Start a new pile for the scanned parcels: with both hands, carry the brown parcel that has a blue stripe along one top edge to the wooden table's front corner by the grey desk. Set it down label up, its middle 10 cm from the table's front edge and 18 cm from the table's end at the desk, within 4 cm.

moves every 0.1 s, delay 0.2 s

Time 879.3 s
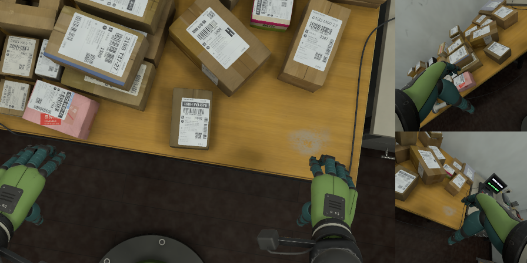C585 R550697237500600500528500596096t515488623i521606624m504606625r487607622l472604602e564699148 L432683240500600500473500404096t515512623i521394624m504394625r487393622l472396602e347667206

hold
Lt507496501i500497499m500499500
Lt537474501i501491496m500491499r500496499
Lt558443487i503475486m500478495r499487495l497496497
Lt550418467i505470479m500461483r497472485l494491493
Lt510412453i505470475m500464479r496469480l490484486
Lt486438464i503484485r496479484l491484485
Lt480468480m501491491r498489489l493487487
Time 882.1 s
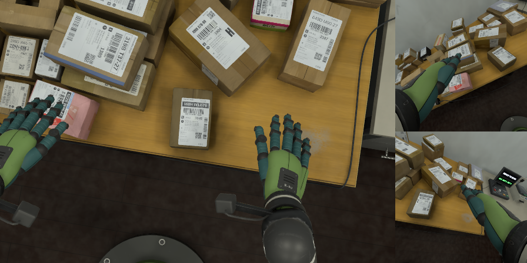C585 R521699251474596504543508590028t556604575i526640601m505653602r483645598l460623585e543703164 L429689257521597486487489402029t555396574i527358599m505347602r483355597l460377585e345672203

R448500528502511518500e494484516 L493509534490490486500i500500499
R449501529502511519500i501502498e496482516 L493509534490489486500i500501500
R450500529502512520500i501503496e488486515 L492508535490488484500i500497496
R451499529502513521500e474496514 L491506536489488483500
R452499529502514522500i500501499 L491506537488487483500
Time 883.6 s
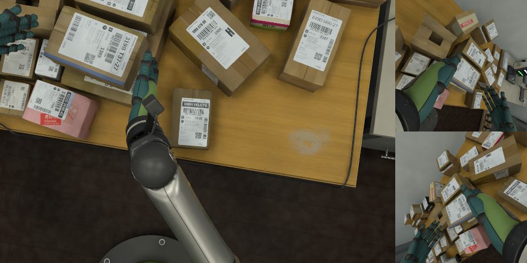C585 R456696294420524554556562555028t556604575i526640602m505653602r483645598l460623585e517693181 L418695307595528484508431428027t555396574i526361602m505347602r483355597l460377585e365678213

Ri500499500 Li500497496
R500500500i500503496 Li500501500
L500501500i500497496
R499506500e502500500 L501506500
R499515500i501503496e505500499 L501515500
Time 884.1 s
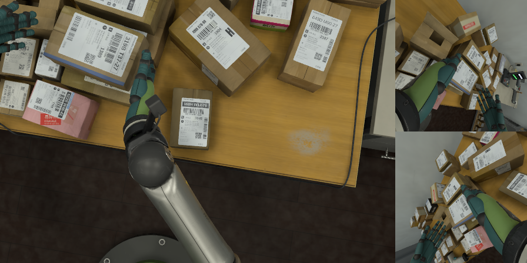C585 R455696294420521556555564554027t556604575i526640602m505653602r483645598l460623585e517693181 L418695308596525486508429430027t555396574i526361602m505347602r483355597l460377585e365678213

R498525501e507499499 L503523499
R495531502i500499500e504499500 L506528498i500501500
R492528502i500503496e498499501 L509525497i500497497
R490521503e494496503 L512520495
R488511504e493491506 L513511495
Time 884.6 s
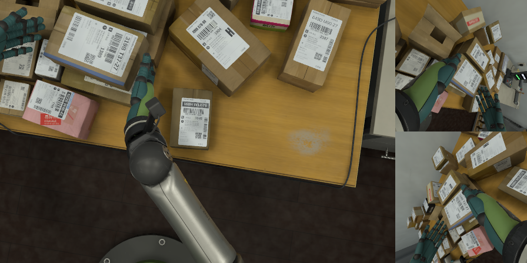C585 R454707295420521556555564554027t556604575i526639602m505653602r483645598l460623585e519692181 L420705308596525486508429430027t555396574i526361602m505347602r483355597l460377585e367683212

R487504505e493488508 L513505495i500500499
R487501505e492487507 L512500495i500499498
R487500504m500501500e491490506 L514500495m499501501
R487496502i500500499m499500500r500501499e494489506 L513496496i501501500
R490489501m499499502r499500500e501486506 L510490497i501504504m499503504r499502502
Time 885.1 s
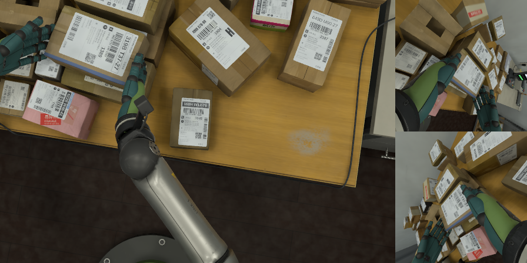C585 R449711297421522557556563554031t556604575i527644596m505655599r483646596l460623585e515687184 L425710305596526487510430429031t555396574i526355596m505344599r483354596l460377585e366687210

R494479499i500496504m499496505e508483506 L511480496i501504504m500505505r500502503
R498470496i501496504m500496505r500498502e511487503 L513471494i502504504m500505506
R501471494i501496504m500495506e513492501 L517472493i502505504m501506507
R504475494i501495504m500494507r501497503 L520477492i502505504m501505506r501504504
R502482495i502495504m500494507r501497503l500499501 L518484493i502505504m501506507
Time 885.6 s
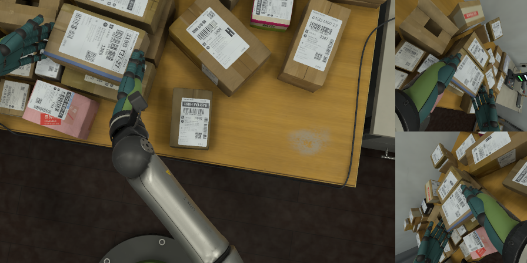C585 R450703297422523558558563552032t556604575i526646594m504657598r482648594l460624584e520680186 L428701304596527488511430430032t555396574i526355595m504344598r482353595l460377585e364684210

Ri502496502m500493508r501496503 L513491494499503497500i503502500m501507508r501504505
Ri502498500r501496503 Li503504502
R491496499i502498501m501493509r501497502 L507498497i503502500m500507508
Ri501498502m501492509r501496502 Li502503501m500508509
R497496497m501492509r501498500 L512497495i501501500m500509510r500506506
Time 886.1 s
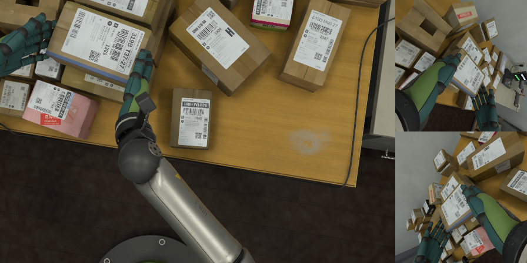C585 R453699296422524558558563552031t556604575i527644593m504656599r482647596l460623585e524679186 L431697303595528489512430430032t555396574i528355594m504344598r482353595l460377585e364683210

R507496494502496503500i500498503m501491510r501498500 L521497491i500501502r501506507
R520495489i500497504m501490510r501497502 L534496486500502497500i500501502m501510511
R532494484502495503500m502490511e538504485 L545495481500500497500i500502503m502510511r502506507e505507499
R540494481502494502500i500497504r501497504e545502481 L552495477i500502503m502511512
R543494481502494502500i499497504m502489512e544501478 L555495476499500497500i499502503m502511512
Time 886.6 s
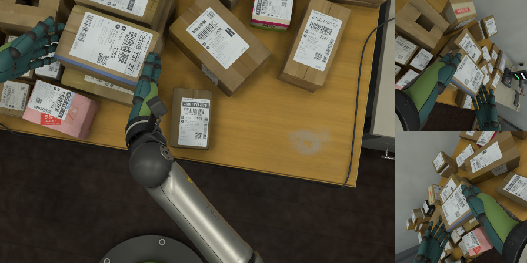C585 R461698292421523557557563552031t556604575i528644594m504656599r482646594l460623585e535680182 L440696300595528489513430430032t555396574i528355593m503344599r481354596l460377585e365685210

R543494481501494503500i499497505e543500476 L556495476499500497500i499502503m502511512
R542494480501493503500m502489512r501497504e539499475 L556494475500500496500i499502503m503511511r502505506
R542494480502493503500i499496505m502488512e537498473 L556494475500500496500m503511511
R542494480502494502500r500497504e534497472 L557494475500500497500i499502503m503511511r502505505
R543493480502494502500i498496505r500497505e532496472 L558494475500500497500i499501502m503511511r503506506
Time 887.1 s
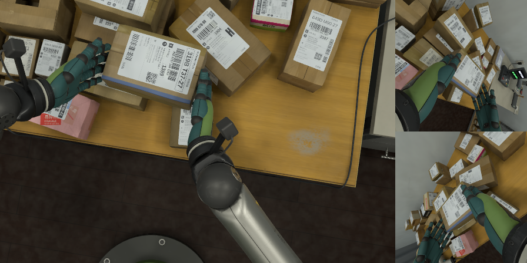C585 R488696282418523553554563555031t556604575i528644596m504655600r483646595l460623585e558679168 L465695288596528494516430431030t555396574i528356595m503346601r482355598l460377585e372688211

R542494480501493503500i498496505m502488512r500499502e529496472 L557494475500500496500
R541494481501493503500r500497503e525497472 L556494475500501496500i499502503m503511511r503504504
R541494481502494503500m502488512r500497504e522498472 L557494475500501496500m503511511
R541494480502494503500i498497504r500497504e519499473 L557493475500500496500
R541494481501493502500r501496504e516499474 L557493475500500497500i499502502r502504504
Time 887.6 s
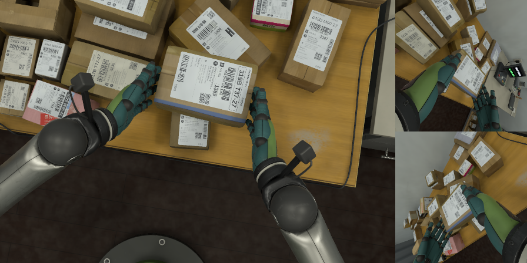C585 R516695271416523549551563558030t556604575i527643597m504654601r482645597l460623585e574676152 L492693277596528499520430432030t555396574i527356596m504346601r482356598l460377585e387690214

R542495481501493502500m503487512r501497504e514500476 L558494474500500497500
R541496481502493503500i499495505r501497504 L557495474500500496500i498502502m503512511
R541500481i498495506 L556499474
R538506482501494503500i498495505 L555506476500501496500
R535517483i499496504m502488512r501498502 L552516478i499503503m503512512
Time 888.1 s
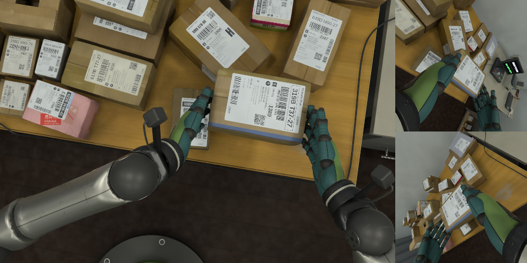C585 R540693262414523545549563560029t556604575i527643598m504653602r482645598l460623585e581675141 L517692267596528504523430433030t555396574i527356596m504346601r483356598l460377585e404690214

R528529485i498495505 L545526481
R518539489i499498502r501498501 L536536484e522511486
R509547493i499498502 L526545488r502503504e511508492
R500548497i499498501r501497502 L517546492i499503504e505509493
R494544499m502488512r500496504 L510541496r502503503e502509494
